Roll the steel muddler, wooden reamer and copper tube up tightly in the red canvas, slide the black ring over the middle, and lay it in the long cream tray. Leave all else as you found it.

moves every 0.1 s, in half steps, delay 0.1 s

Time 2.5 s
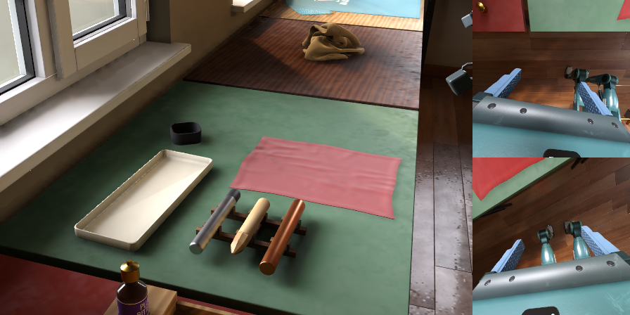C527 R631599521500600499551501586110e683547575 L589594416500600501551499586110e639563366

hold
B503501501
B512502505
B523504509
B535506514
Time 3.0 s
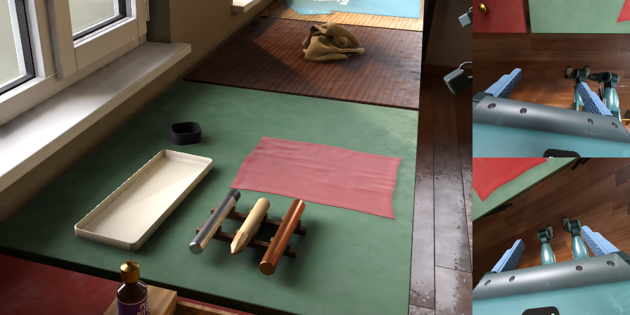C527 R626599522500600499550501587110e677547576 L585594416500600501549499587110e636563366

B545508518
B553509521
B560510523
B564512525
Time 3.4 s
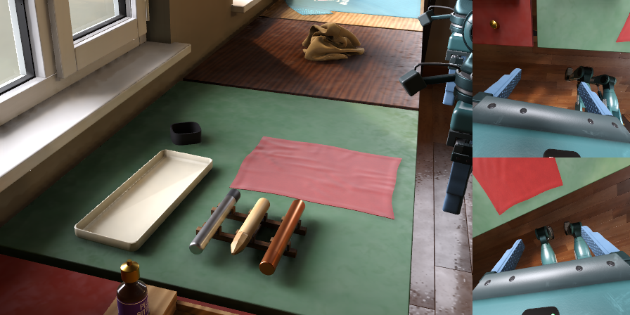C527 R602599523500600499545501589110e651547581 L568594415500600501544499590110e622563369

B566513526
B565512526
B561511525
B558510524
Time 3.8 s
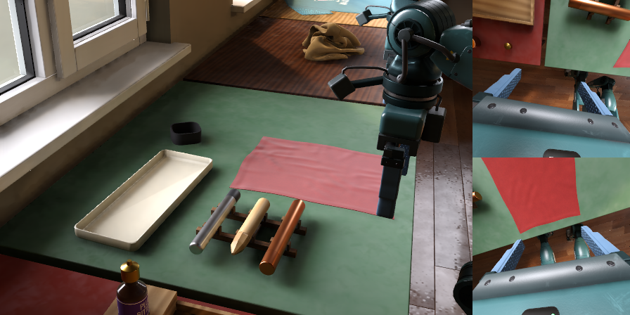C527 R572599523500600499538501593110e616547584 L546594413500600501537499593110e603563370

B551509521
B542508517
B533506513
B522504508
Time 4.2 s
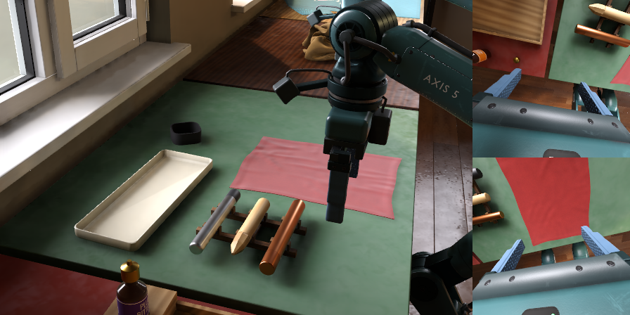C527 R551599521500600499533501595110e591547585 L531594410500600501532499595110e590563371

B510502504
hold
hold
hold
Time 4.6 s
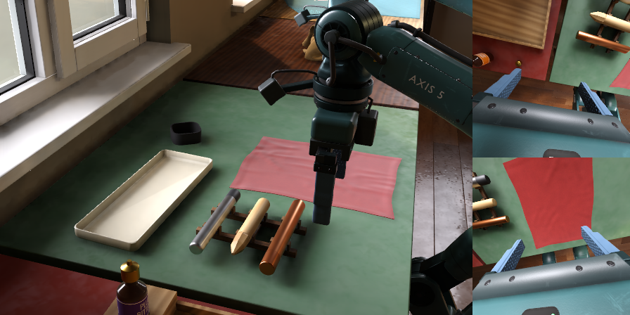C527 R548599521500600499532501595110e588547585 L529594409500600501531499595110e589563371

hold
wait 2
E495502
E474511
E442524
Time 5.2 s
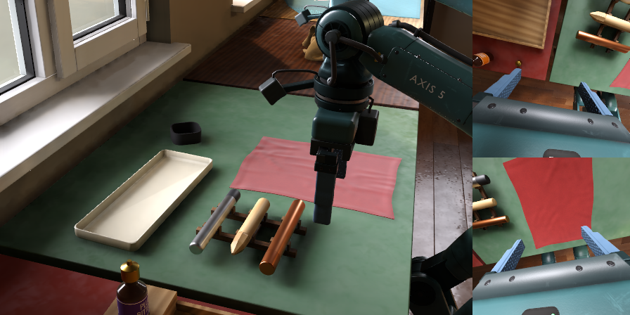C527 R548599521500600499532501595110e588547585 L529594409500600501531499595110e589563371

E411537
E394545
E398543
E422533
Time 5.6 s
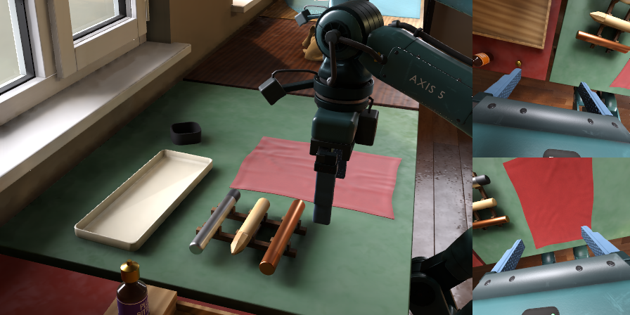C527 R548599521500600499532501595110e588547585 L529594409500600501531499595110e589563371

hold
hold
hold
hold
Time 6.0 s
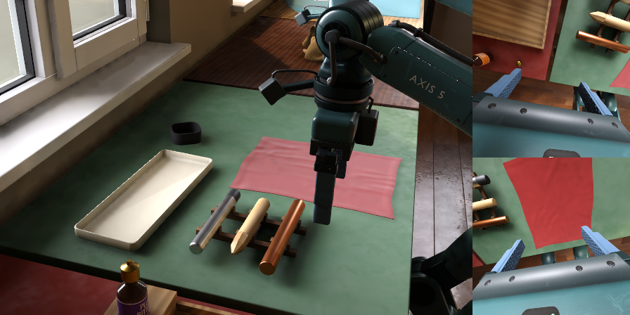C527 R548599521500600499532501595110e588547585 L529594409500600501531499595110e589563371

hold
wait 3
R503500495497502499500
R506502487493502498500
R511502477488504496500e500500500
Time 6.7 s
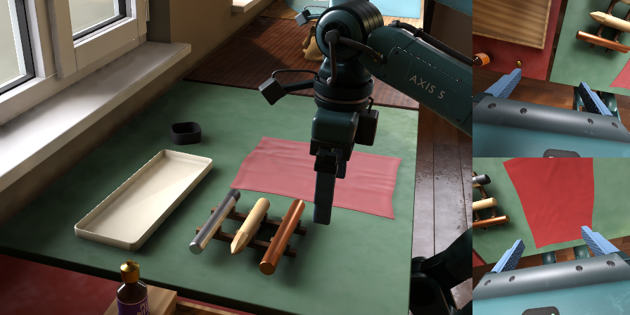C527 R549599520501600497533503594110e588548585 L529594409500600501531499595110e589563371

R516500467482508491500e503494503
R520498458475512489500e504496505
R525496449470516487500e504498507
R529490442467518484500e504498507
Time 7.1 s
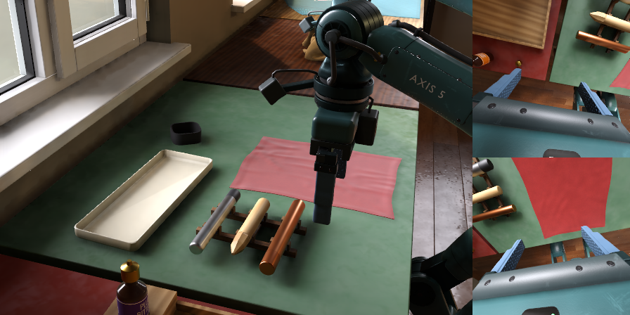C527 R553599511507598480541515590110e589547586 L529594409500600501531499595110e589563371

R533482434464522480500e504498507
R533474428460528475500e505498509
R532464424456534470500e505500509
R529454421453538465500e508496510
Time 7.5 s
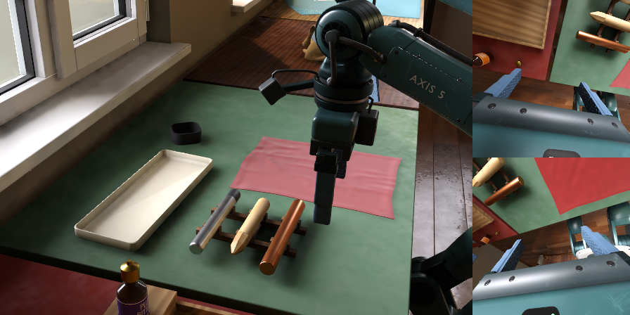C527 R560593496516585451562530572110e590546587 L529594409500600501531499595110e589563371

R521444423451542459500e508498512
R510432427451548453500e509498514
R499424435453554448500e509498514
R484420444453558442500e509500514
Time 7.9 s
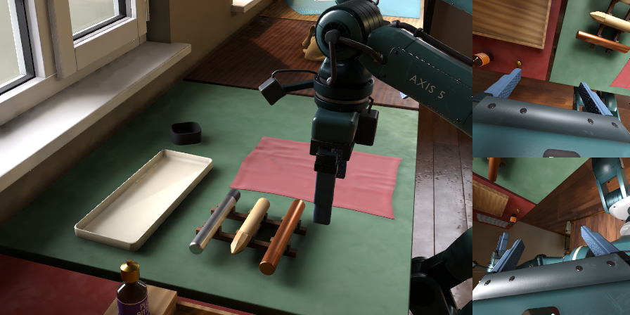C527 R562580480517556419591523535110e592545589 L529594409500600501531499595110e589563371

R467420456454560437500e509500514
R446428471456564432500e509500514
R429438490457568428500e509500516
R405444513458572430500e510504518
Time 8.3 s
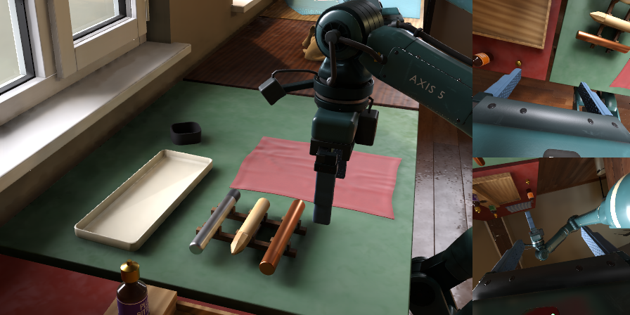C527 R551564474493523403597478488110e593545592 L529594409500600501531499595110e589563371

R381452542456578432500e511508520
R368470567458580432500
R373498588462580430500
R385522606466580429500e511512520
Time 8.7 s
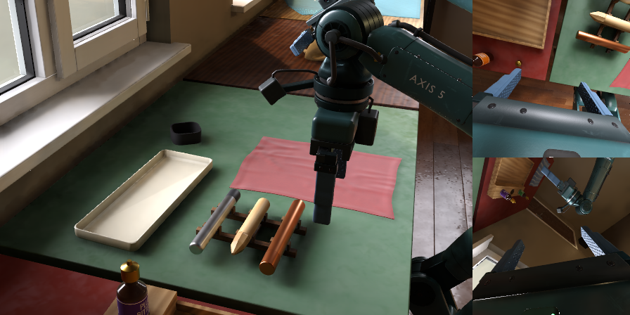C527 R525558487446510416553427457110e596546596 L529594409500600501531499595110e589563371

R408548615470578428500e511514520
R431570622474576427500e510512518
R458586621478574427500e512508517
R485594619482570428500e511506515
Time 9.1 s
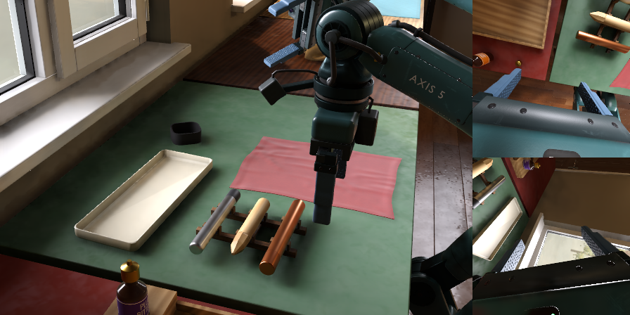C527 R510572513420534451483408464110e598548600 L529594409500600501531499595110e589563371

R511598608487564429500e511504513
R535596598489560430500e511506515
R554592587492554433500e508510512
R569580574496548436500
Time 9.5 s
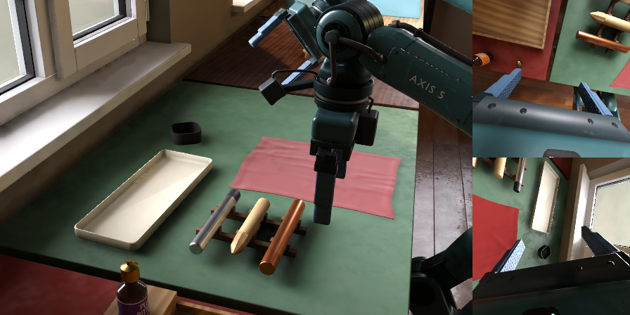C527 R517592534432571480429430492110e601550603 L529594409500600501531499595110e589563371

R578570565498544437500
R583556554500538443500
R583542546501532447500
R582532536503526453500
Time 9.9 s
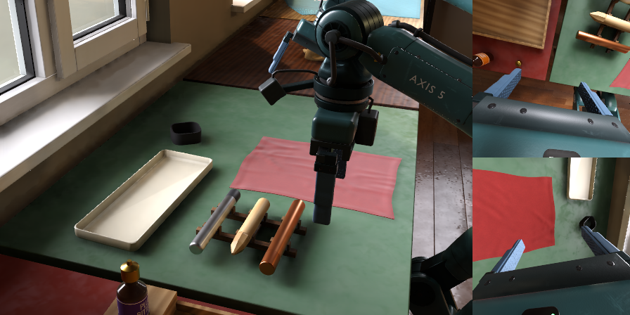C527 R534605546465593494408466517110e603550606 L529594409500600501531499595110e589563371

R573522529503520459500e504508507
R564514523503518463500
R554508518503514470500
R542506513503510476500
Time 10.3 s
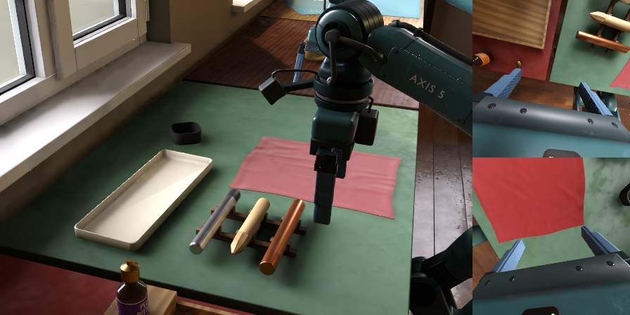C527 R549609551491600499405492530110e604551607 L529594409500600501531499595110e589563371

R532502508503506482500
R521502506501504489500
hold
R500500500501500497500
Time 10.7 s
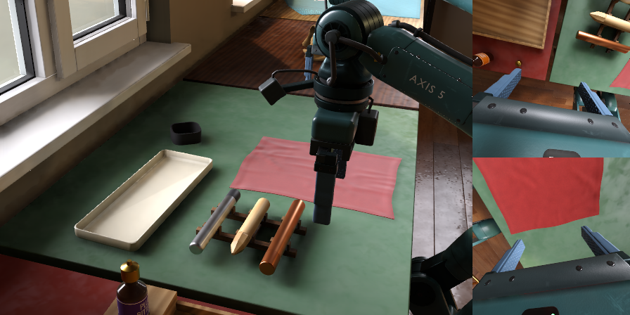C527 R554609552500600500406500533110e605551608 L529594409500600501531499595110e589563371

hold
R500500500500500500500
hold
L499502504500504500500
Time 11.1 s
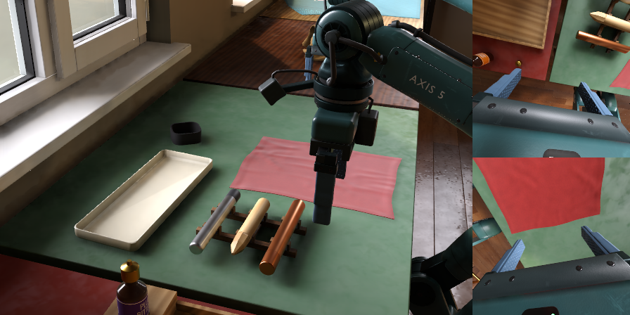C527 R554609552500600500406500533110e604551607 L529594409500600501531499595110e589563371

L494504508500508500500
L489508518500516500500
L486512528500526500500
L484516533500534500500e480484511
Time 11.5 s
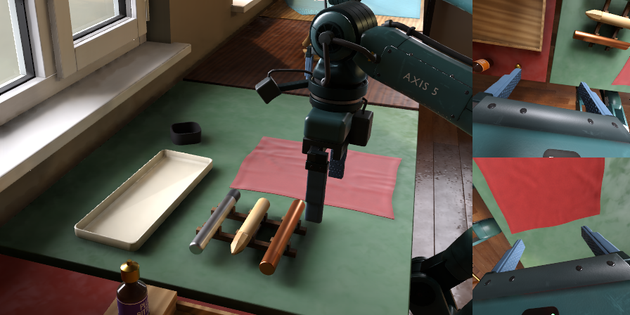C527 R554609552500600500406500533110e604551607 L527596413500600500543499591110e587560372

L480516536500536500500e473486515
L479516539500536500500e473488515
L479516539501538502500e474482517
L481518538501538502500
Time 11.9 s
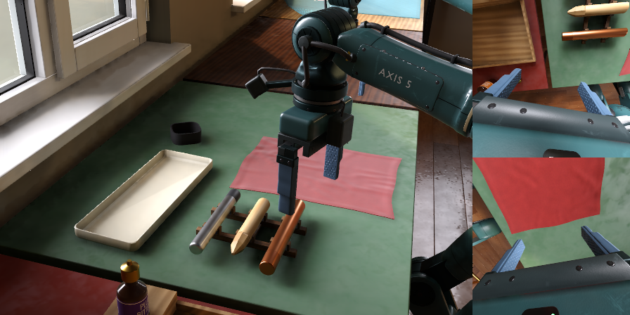C527 R554609552500600500406500533110e604551607 L523600421500600500565500576110e581556375

L481516538500536500500
L479516539500536500500
L479516539500538500500
L481518538500538500500e472496522
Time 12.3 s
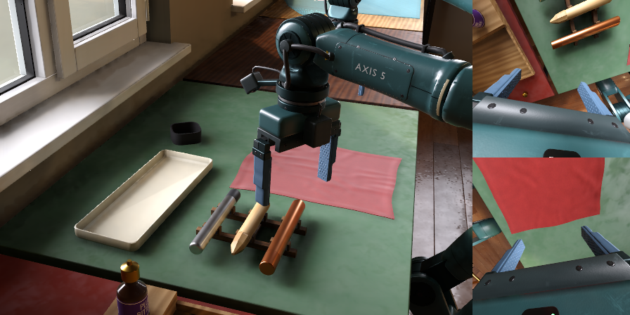C527 R554609552500600500406500533110e604551607 L519603429500600500584500555110e575552380

L481518538500536500500e472498522
L480518536500536500500e474492523
L481516538503536501500
L481516538503536501500
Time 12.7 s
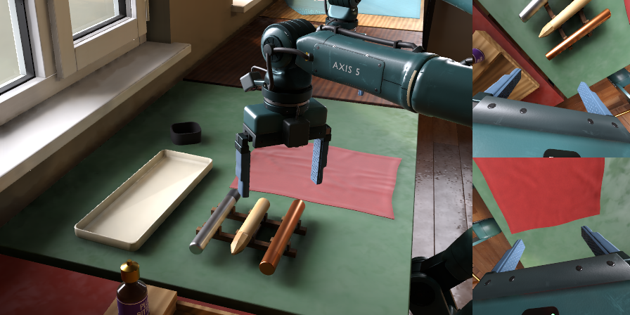C527 R554609552500600500406500533110e604552607 L515607437500600500595500530110e569551385

L480516536500536500500
L480516536500538500500
L481518538500538500500
L481518538501536502500
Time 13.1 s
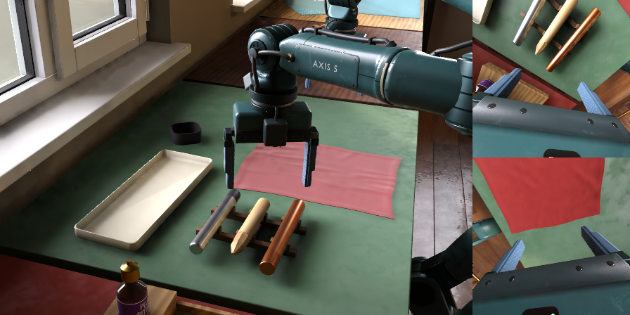C527 R554609552500600500406500533110e604552607 L511611444501600500600499503110e563550392

L479516539501536502500
L480516536500536500500e475494534
L482516534500534500500
L486512528500528500500
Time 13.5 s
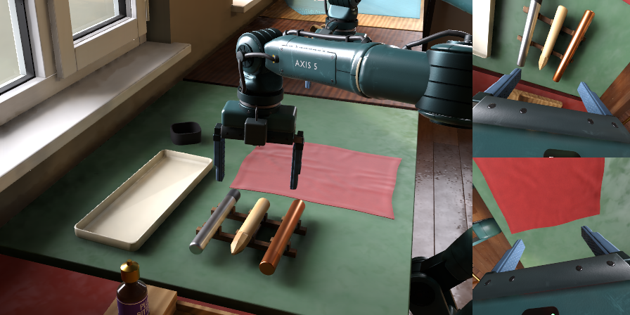C527 R554609552500600500406500533110e604551607 L506614452500600500597500476110e557549399

L490508520500518500500
L496506512500510500500
L497502505
hold
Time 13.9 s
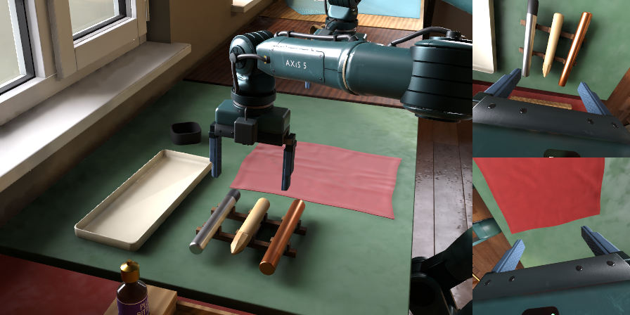C527 R554609552500600500406500533110e604552607 L505615455500600500594500467110e555550401

hold
L498502501500500500478
L492508507
L483518518500500500460
L472532535500500500466
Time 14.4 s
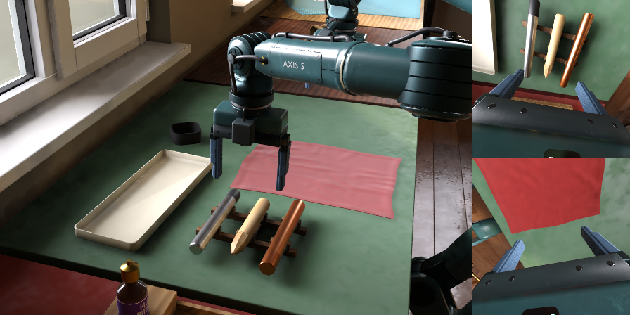C527 R554609552500600500406500533110e604552607 L503617457501600500594499467091e554550404

L459544547501500502465
L454552551e464518569
L455550549
L465536539
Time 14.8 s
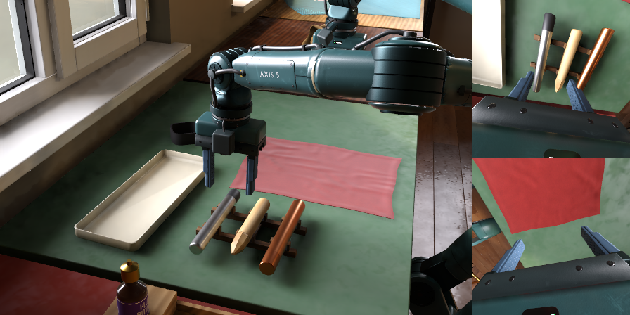C527 R554609552500600500406500533110e604552607 L494627467500600500594500467056e547554417

L475524527
L487512513
L497504503
hold
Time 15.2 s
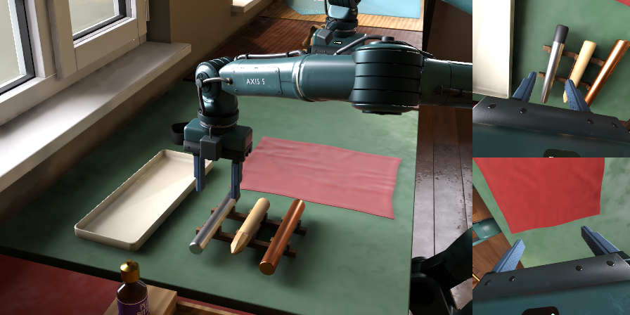C527 R554609552500600500406500533110e604552607 L491631471500600500594500467056e545557422

hold
hold
L500510500
L500524500
L500544500
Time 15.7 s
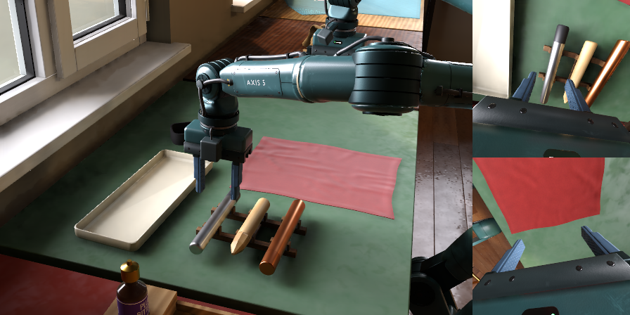C527 R554609552500600500406500533110e604552607 L491633470500600500595500467056e545558422

L500558500
L500562500
L500556500500502500500e496522512
L502546499
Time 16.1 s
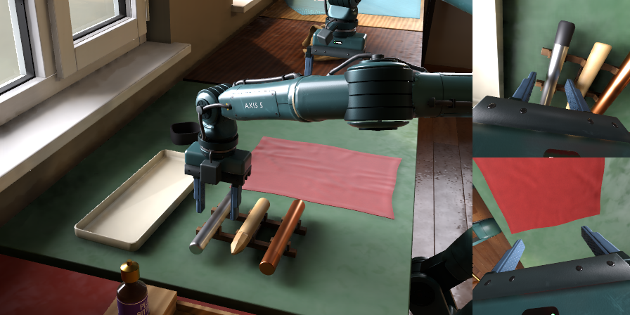C527 R554609552500600500406500533110e604552607 L491645470500600500594500467056e543564424

R500500500 L500534500500500500500
L500522500
L500512500
L500506500
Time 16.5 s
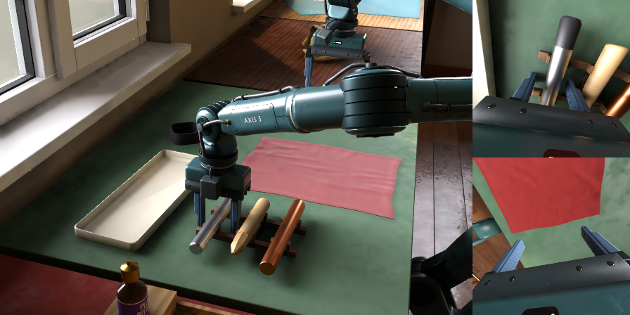C527 R554609552500600500406500533110e604551607 L491650470500600500594500467056e543566425

hold
hold
L500500500500500500492
L500496500500500500488
L500488500
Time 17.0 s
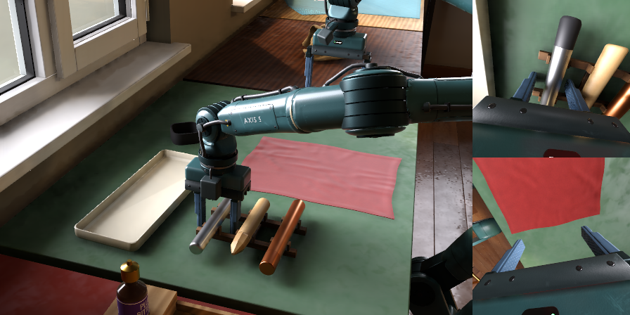C527 R554609552500600500406500533110e604552607 L491650471500600500594500467045e543567425

L499480498
L499482498
L500488500
L501494502
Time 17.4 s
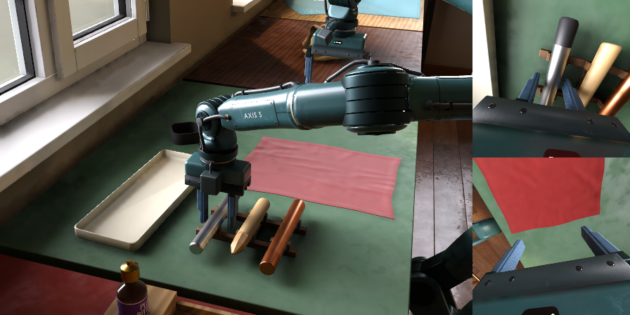C527 R554609552500600500406500533110e604551607 L491647470500600500594500467044e543565424

hold
hold
L500500500500500500475
hold
hold
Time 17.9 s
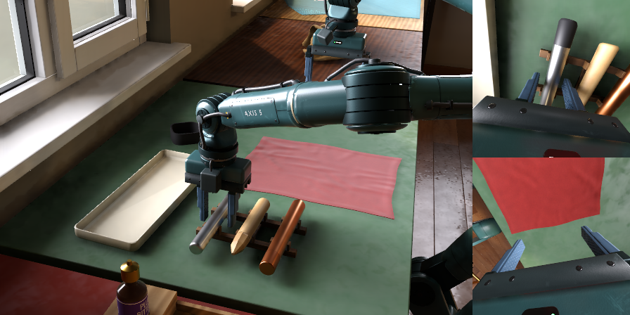C527 R554609552500600500406500533110e604551607 L491646470500600500594500467039e543565424

hold
hold
hold
hold
L500500500500500500494
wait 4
L500484500
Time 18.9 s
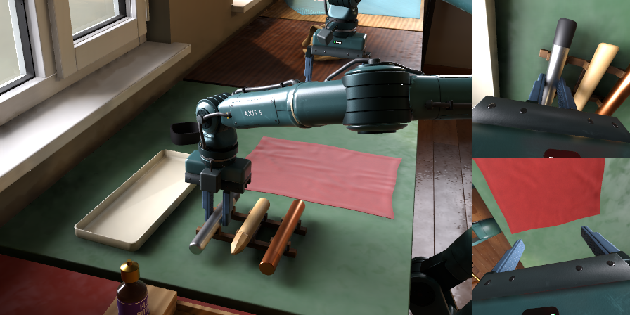C527 R554609552500600500406500533110e604551607 L491646470500600500594500467024e543565424

L501466502
L508448510
L518444522e504464499
L532454540
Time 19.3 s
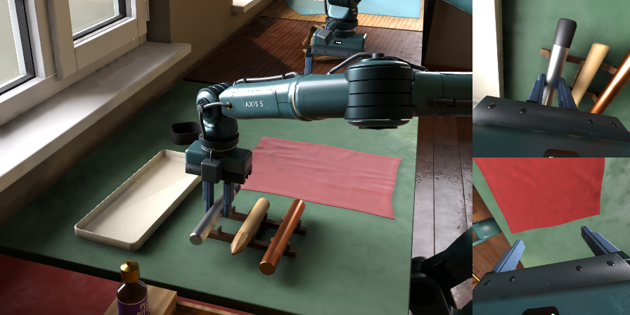C527 R553609552500600500406500533110e604551607 L492639472500600500594500467024e544560423

L547474560
L556488574
L563494580e496482537
L565498582500500500500
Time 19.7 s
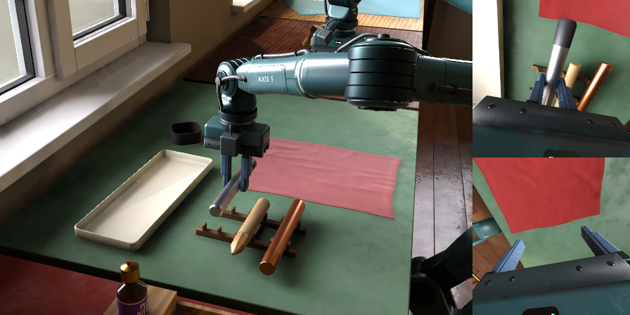C527 R553609552500600500406500533110e604551607 L502633485500600500594500467024e544555428

L563498582
L563498582
L565498582e497492556
L565498582e501490559
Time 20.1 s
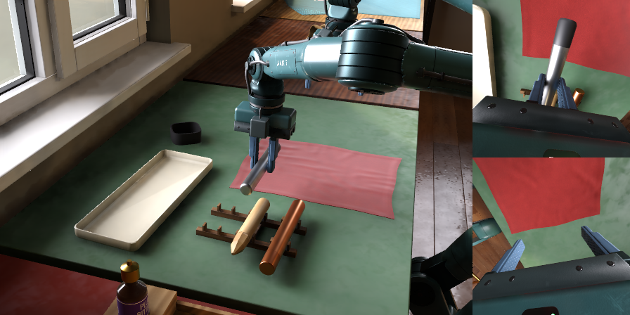C527 R553609552500600500406500533110e604551607 L516633503500600500594500467024e543554439

L565498582e502492565
L565498582e505496566
L561500581e508500569
L556514578e509510573
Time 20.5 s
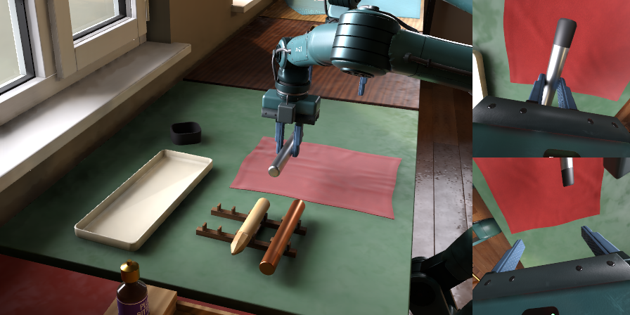C527 R553609552500600500406500533110e604552607 L530633520500600500594500467024e544553453

L549530572e510522568
L536546558e511528558
L519544538
L506524517
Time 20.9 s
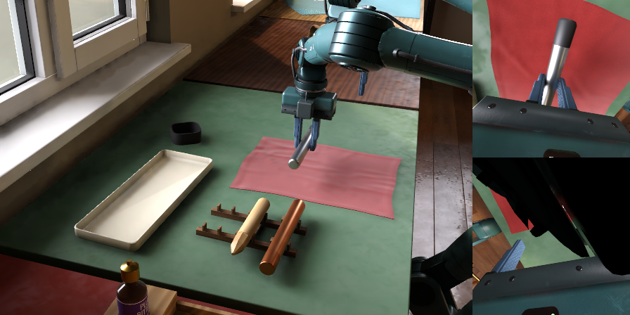C527 R554609552500600500406500533110e604552607 L539640534500600500594500467024e546558466

L501506504
hold
hold
hold
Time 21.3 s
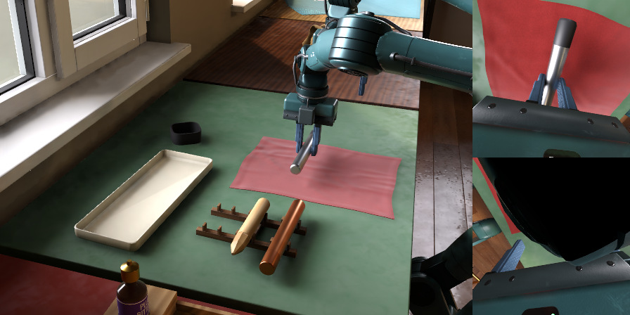C527 R553609552500600500406500533110e604552607 L539642536500600500594500467024e546559467

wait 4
R502504512494500502489 L501502504
R503510527489500504484 L503506508500498500500
R506518542481500506500 L506512513
R507522553476498510500 L506518513
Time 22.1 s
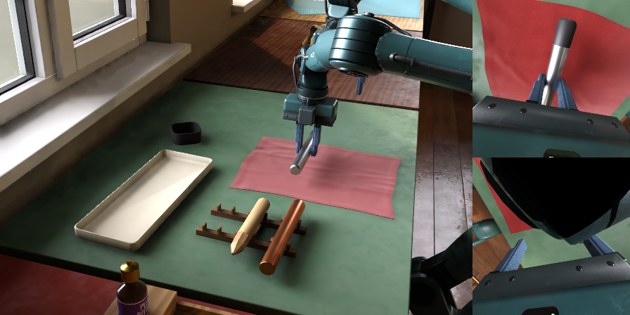C527 R554610556498600494406500533094e610555613 L539643537500600500595500468024e546560468

R505520547478500509500 L505524509501500502500
R504514532485500505500 L501524504
R501506516492500503500 L500518500
R500502506 L500512500500500500516
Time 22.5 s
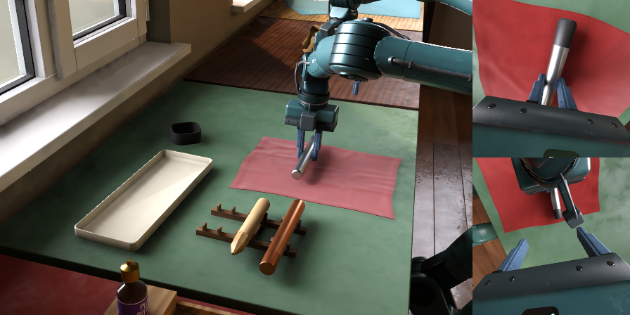C527 R555614565493598481406500533094e620560620 L540648538499600500595501468024e547563470

hold
L500502500
hold
hold
